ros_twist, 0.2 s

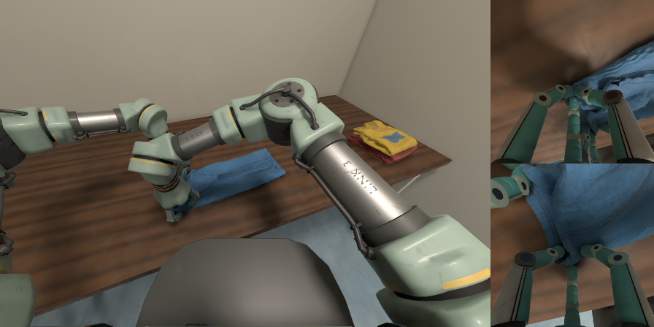R 376 203 817, 12 6 -99, -60 -79 -12, 31, tips 0 -23 147, 21 12 146, -21 12 146. L 499 249 821, -7 -8 -99, 44 -90 4, 3, tips 0 13 144, 7 -1 147, -8 -1 146. Base. Head 0 45. Camera 107 2 1286, 70 0 -71, 0 -100 0

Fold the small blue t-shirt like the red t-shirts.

right_twist: {linear: {x: 0.002, y: 0.001, z: -0.001}, angular: {x: 0.00, y: 0.00, z: 0.00}}
right_gripper: {position: 0.023}
right_thumb: {thumb_x: 0.000, thumb_y: 0.017, thumb_z: 0.000}
right_index: {index_x: -0.005, index_y: -0.003, index_z: 0.000}
right_middle: {middle_x: 0.013, middle_y: -0.007, middle_z: 0.000}
left_twist: {linear: {x: 0.000, y: 0.000, z: 0.000}, angular: {x: 0.00, y: 0.00, z: 0.00}}
left_gripper: {position: 0.040}
left_thumb: {thumb_x: 0.000, thumb_y: 0.000, thumb_z: 0.000}
left_index: {index_x: 0.000, index_y: 0.000, index_z: 0.000}
left_middle: {middle_x: 0.000, middle_y: 0.000, middle_z: 0.000}
cmd_vel: {linear: {x: 0.000, y: 0.000}, angular: {z: 0.00}}
head: {pan: 0.00, tilt: 0.00}
